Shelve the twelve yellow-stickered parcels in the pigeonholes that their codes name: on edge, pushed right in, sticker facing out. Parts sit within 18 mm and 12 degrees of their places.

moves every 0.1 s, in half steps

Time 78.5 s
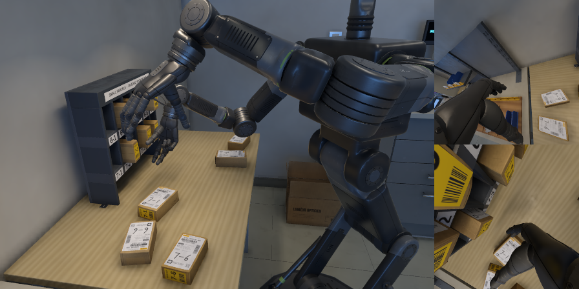C523 R442609488464552423502583556096t515488623i524606624m506607625r490541566l479539559e525600537 L469552396500600500594500533096t515512623i521394624m504394625r487393622l472396602e551528356

R508512457544444494500
R506516457544444496500
R506518457542446499500
R504522457543446502500
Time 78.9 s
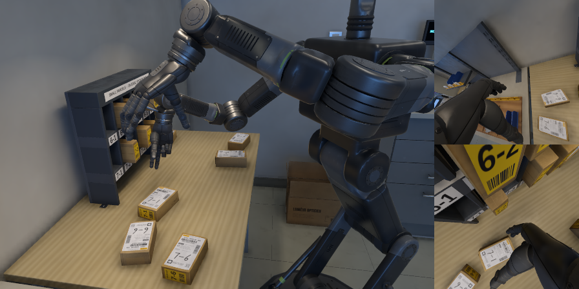C523 R444614480494576435477562575096t515488623i524606624m506607625r490541566l478539560e515591534 L469552396500600500594500533096t515512623i521394624m504394625r487393622l472396602e551528356

R504524457543446506500e467468476
R504528457544444510500
R505530461542444513500
R506534465540446513500
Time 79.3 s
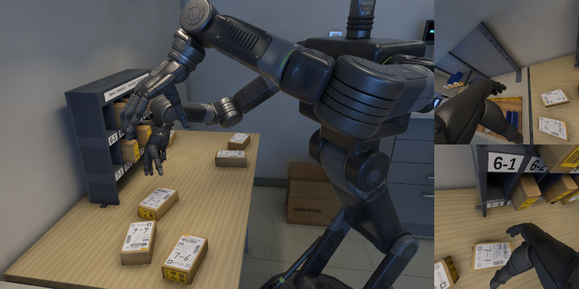C523 R445621473509592462443536574096t515488623i524606624m506607625r490541566l478539560e510586528 L469552396500600500594500533096t515512623i521394624m504394625r487393622l472396602e551528356

R506536467541446517500
R506538471539446519500
R505540479537446519500
R504536485529456518500
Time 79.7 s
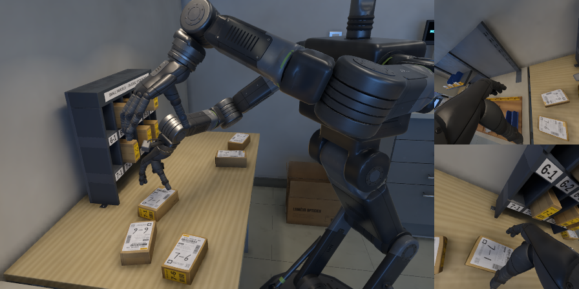C523 R445630469506600492415509552096t515488623i524606624m506607625r490541566l478539560e509586525 L469552396500600500594500533096t515512623i521394624m504394625r487393622l472396602e551528356

R505526491522466515500
R505514495511480511500
R504506499505490505500
hold
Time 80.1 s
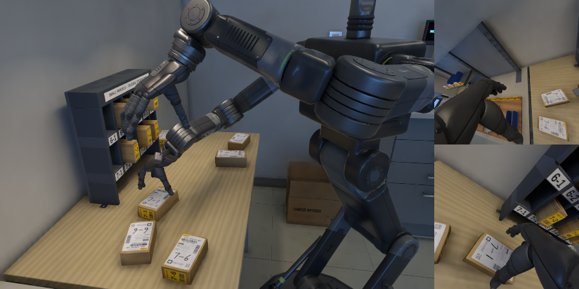C523 R446633468500600500409500541096t515488623i524606624m506607625r490541566l478539560e510587526 L469552396500600500594500533096t515512623i521394624m504394625r487393622l472396602e551528356

hold
R502498500
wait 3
R502508500
R504522499
R506538499
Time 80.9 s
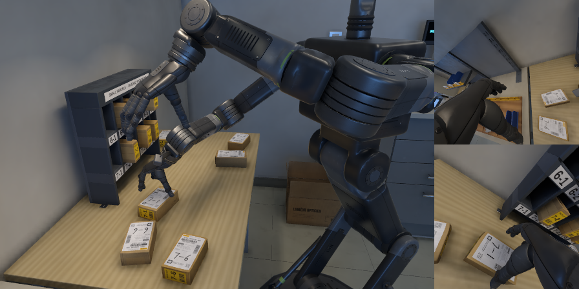C523 R446635468500600500409500541096t515488623i524606624m506607625r490541566l478539560e510588526 L469552396500600500594500533096t515512623i521394624m504394625r487393622l472396602e551528356

R504544499e505508491
R504540499
R502530500500500500500
R502518500
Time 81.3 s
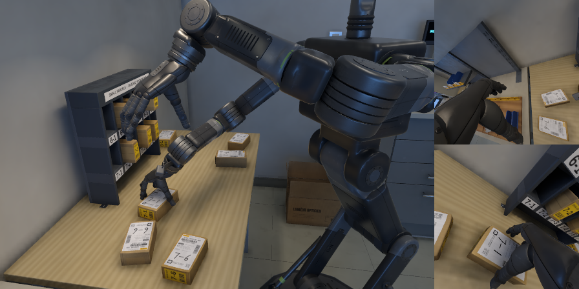C523 R446644468500600500409500541096t515488623i524606624m506607625r490541566l478539560e512589525 L469552396500600500594500533096t515512623i521394624m504394625r487393622l472396602e551527356

R502506500
hold
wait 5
Rt500507502i500493501m500497500
Rt500512502i500487501m500491500
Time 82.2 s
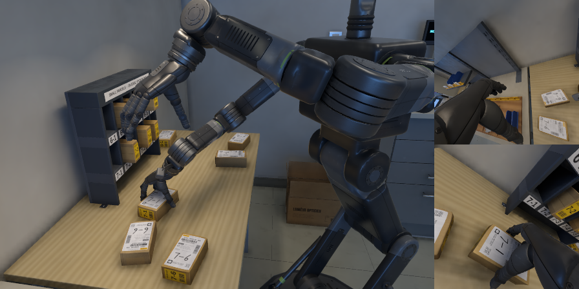C523 R446645468500600500409500541096t515489623i524604624m506606625r490541566l478539560e512590524 L469552396500600500594500533096t515512623i521394624m504394625r487393622l472396602e551527356

Ri500485501m500487500
Rt500499500i500495500m500488500
Rt500499501i499497501m500498500
Rt500509503i499494501m500498500r500500499l500500499
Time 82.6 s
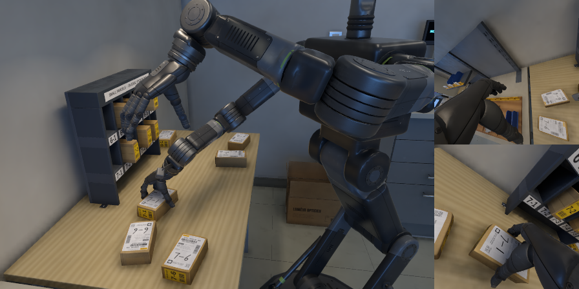C523 R446645468500600500409500541089t515491624i524595625m506595625r490541566l478539560e512590524 L469552396500600500594500533096t515512623i521394624m504394625r487393622l472396602e551527356

Rt500519504i499491501m500496500r500500497l500500497
Rt500523503i500488501m500491500l501500497
R502496502t500518502m500491500r500500497
R502490502t500516501i499486501m500489500r500500497l501501498
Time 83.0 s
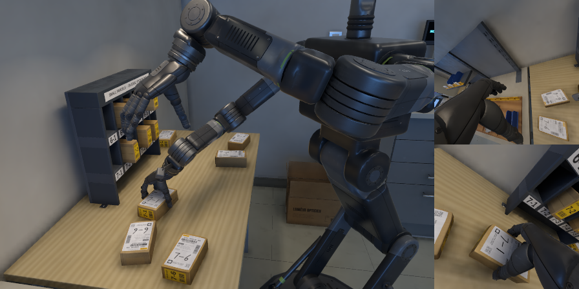C523 R446645468500600500409500541077t515501626i524594625m506594625r490541563l479539557e512590524 L469552396500600500594500533096t515512623i521394624m504394625r487393622l472396602e551527356

R502480502500496500500l501500498
R503470506500482500500r500500497l500500498
R506468511500468500500l500500498
R509472519500454500500t501515501r500501497l500500498
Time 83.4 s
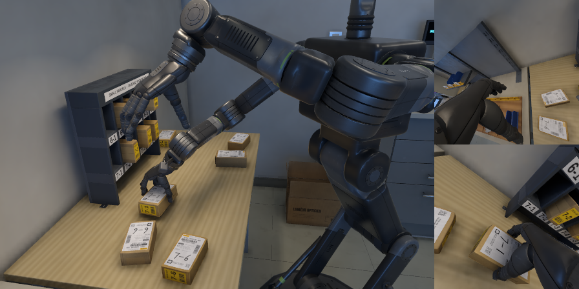C523 R447640469500600500405500530076t515501626i524592626m506592626r490540560l479540554e512588530 L469552396500600500594500533096t515512623i521394624m504394625r487393622l472396602e551527356

R511480523500444500500
R512488527500438500500r500501497l500501498e504472580
R514492528500436500500
R514492530500436500500
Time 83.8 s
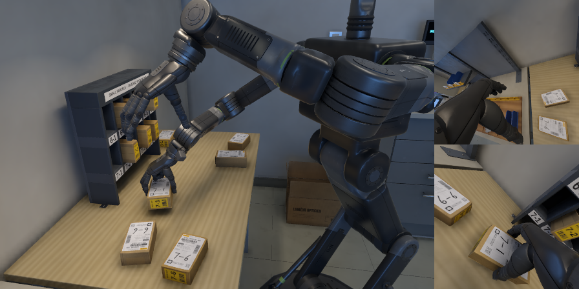C523 R449638474500600501401500488076t515501626i524592626m506592626r490542557l478541552e513583546 L469552396500600500594500533096t515512623i521394624m504394625r487393622l472396602e551528356

R514494528500436498500r500501499l500501499
R514496528500434498500
R512496529498436500500
R514498530498436500500
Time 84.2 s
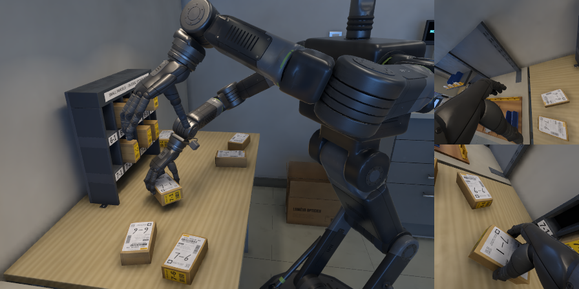C523 R451637480500600501417501445076t515501626i524592626m506592626r490542556l478542551e515576558 L469552396500600500594500533096t515512623i521394624m504394625r487393622l472396602e551528356

R514498528500436500500
R514500528500434500500
R512502527500436500500
R509508525500438500500
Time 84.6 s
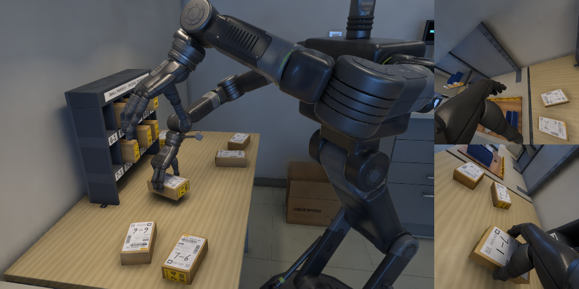C523 R453638486500600500450500414075t515501626i524592626m506592626r490542556l478542551e515570563 L469552396500600500594500533096t515512623i521394624m504394625r487393622l472396602e551528356

R511512521500442500500
R510518513500458500500
R509522507500472500500
R506520501
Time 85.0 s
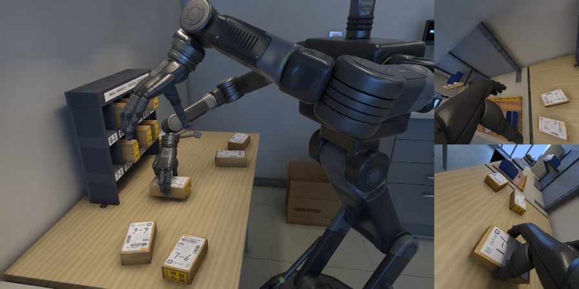C523 R455642489500600500479500402075t515501626i524592626m506592626r490542556l478542551e514572560 L469552396500600500594500533096t515512623i521394624m504394625r487393622l472396602e551528356

R504514499500496500500
R502506500
R502500498
R502498498500500500500
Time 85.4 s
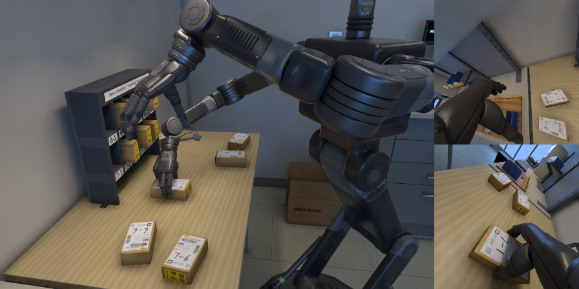C523 R455645489500600500481500402075t515501626i524592626m506592626r490542556l478542551e514573559 L469552396500600500594500533096t515512623i521394624m504394625r487393622l472396602e551528356

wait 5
R504496497t500514501i500488500r499501499
hold
hold
hold
R502498500t500507501i500495500m500496500
R502500500t500501500i500501500m499500500
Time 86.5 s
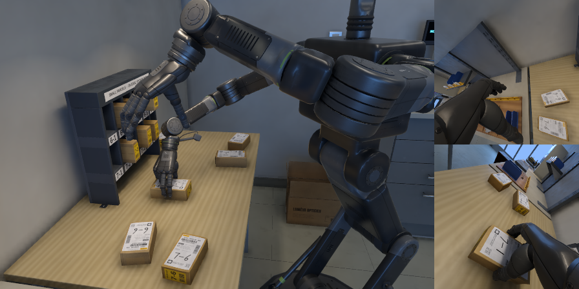C523 R455645489500600500481500402076t515500626i524591626m506592626r490543556l478542551e514573559 L469552396500600500594500533096t515512623i521394624m504394625r487393622l472396602e551528356

R502502498t500499500m500501500
R504502497t500499500i500501500m500501500
Rt500499500i500502500m500502500
Rt500499500i500502500m500503500
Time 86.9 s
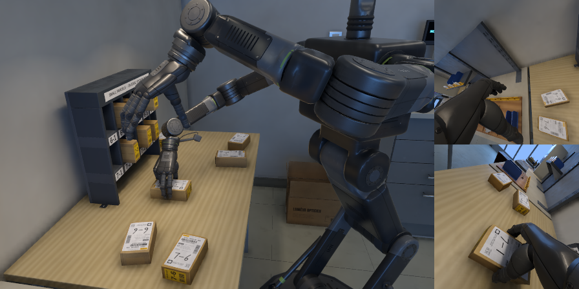C523 R455645489500600500481500402082t514497625i524594625m506594626r490543556l478542551e514574559 L469552396500600500594500533096t515512623i521394624m504394625r487393622l472396602e551528356

R502494500t501494499i500511499m500512500r500498504l500499503
R502486500t501492498i500511499r500499504
R502468500t501493498i499508499r500498507l501498506
R502452498500504498500l501499503
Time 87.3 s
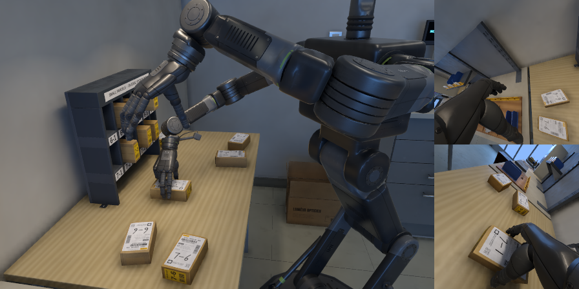C523 R455643489500600500481500402096t515489623i524606624m506606626r490541560l478540554e514572560 L469552396500600500594500533096t515512623i521394624m504394625r487393622l472396602e551528356

R504450497497518494500r500500503l500500503e498472518
R506458499497534490500r500500502l500500502
R510472499494548487500r500500502
R512480498492558485500
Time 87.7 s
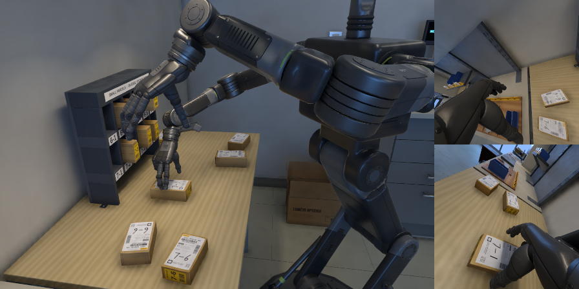C523 R456635489506600497460500408096t516488623i524606624m506606626r490541564l478540558e515567565 L469552396500600500594500533096t515512623i521394624m504394625r487393622l472396602e551528356

R516486498490564483500r500500502l501500501
R518488498488568483500
R520492497484568486500
R520494499484566488500l500499501
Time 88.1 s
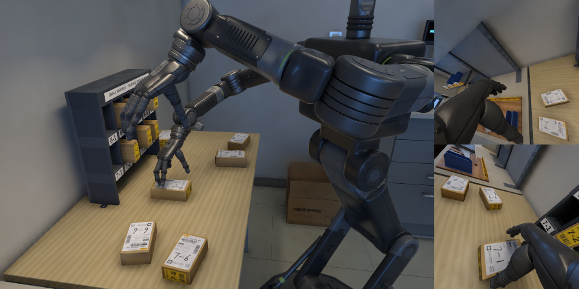C523 R459633488513598484423500436096t516488623i524606624m506606626r490541566l479540559e520566570 L469552396500600500594500533096t515512623i521394624m504394625r487393622l472396602e551528356

R520494499482566488500
R522494499481568490500
R522496499481568492500
R522496497479568495500
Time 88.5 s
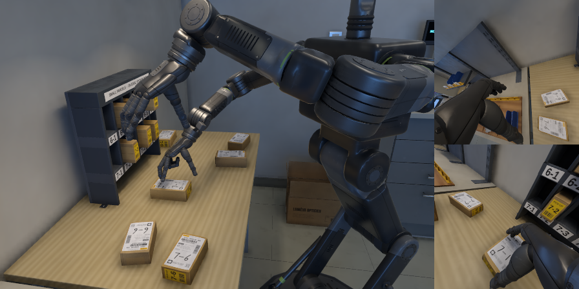C523 R463632488508594466402500478096t516488623i524606624m506606626r490541566l478539560e526569574 L469552396500600500594500533096t515512623i521394624m504394625r487393622l472396602e551528356

R522496497480566499500
R524496497480566503500
R526496495480568505500e530554484
R526496495479568507500e529560474
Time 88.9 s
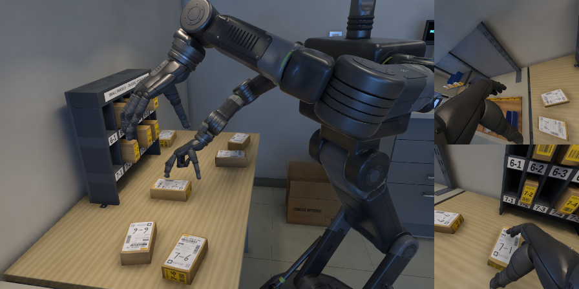C523 R467631487488588454403500524096t516488623i524606624m506606626r490541566l478539560e533579573 L469552396500600500594500533096t515512623i521394624m504394625r487393622l472396602e551528356

R526496495481568509500e529570462
R526500495483566510500e530578450
R525500493483566512500e530580436
R525500491486566514500e530578423
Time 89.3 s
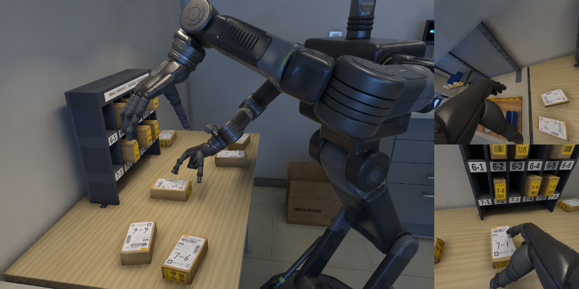C523 R471631486460580455425500566096t516488623i524606624m506606626r490541566l478539560e539594564 L469552396500600500594500533096t515512623i521394624m504394625r487393622l472396602e551528356

R527502490488568516500e529574412
R525504489490566517500e530568403
R524502487490566519500e546570387
R522504485492566519500e565570368
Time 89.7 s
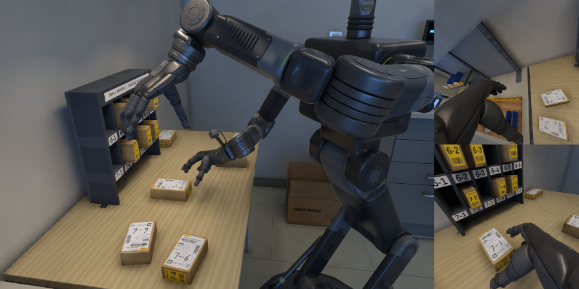C523 R475631485433570475464500593096t516488623i524606624m506606626r490541566l478539560e547609544 L469552396500600500594500533096t515512623i521394624m504394625r487393622l472396602e551528356

R523508487496566519500e568556360
R521508487498564518500e555536366
R515506490500552516500e538518388
R509506495502538512500e527508416
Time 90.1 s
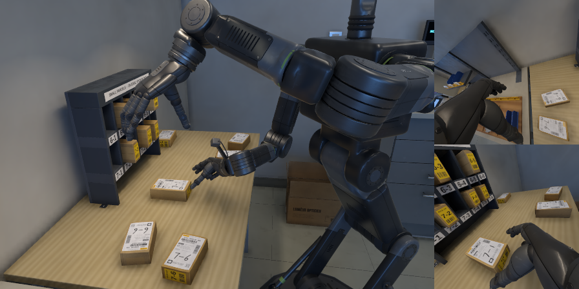C523 R478632484421560506507500600096t516488623i524606624m506606626r490541566l478539560e558617518 L469552395500600500594500533096t515512623i521394624m504394625r487393622l472396602e551528356

R506504497501522508500e519502445
R504502499501512504500
hold
Re505500495
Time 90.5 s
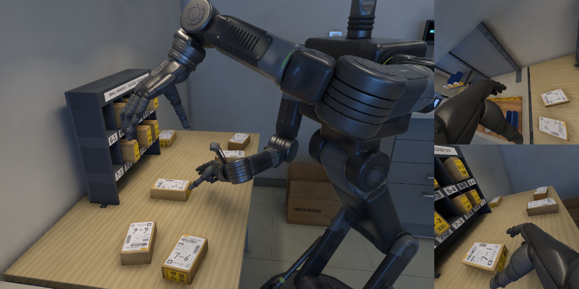C523 R479633484420558515519500598096t516488623i524606624m506606626r490541566l478539560e561617510 L469552396500600500594500533096t515512623i521394624m504394625r487393622l472396602e551528356

hold
hold
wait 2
R500498502
R499498504
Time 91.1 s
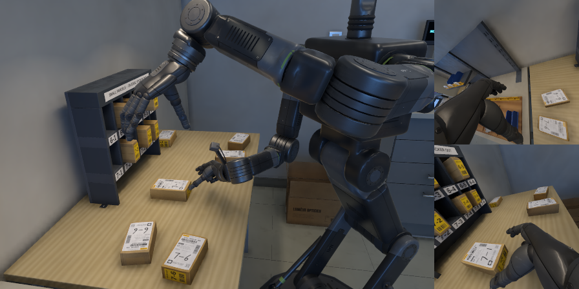C523 R478633484420558515518500598096t516488623i524606624m506606626r490541566l478539560e561617510 L469552396500600500594500533096t515512623i521394624m504394625r487393622l472396602e551528356

hold
hold
hold
R494506503
R487514506
